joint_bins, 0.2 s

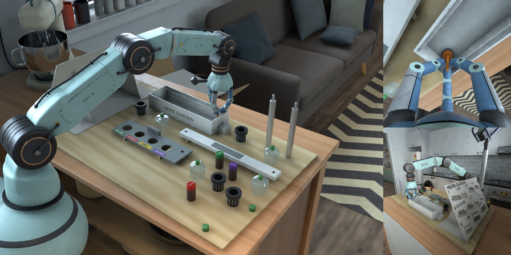R joints 15 52 46 2 77 -27, 627 -174 80, -4 1 -100, 98 20 -4, 11, tips 0 -14 146, 12 7 146, -11 7 146. Torso joints 280. Base. Camera -524 -929 889, 67 51 -54, 60 -80 0

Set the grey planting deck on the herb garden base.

128 123 127 128 133 128 24 128 128 128 129 128 129 128 128 129 128 128 128 128
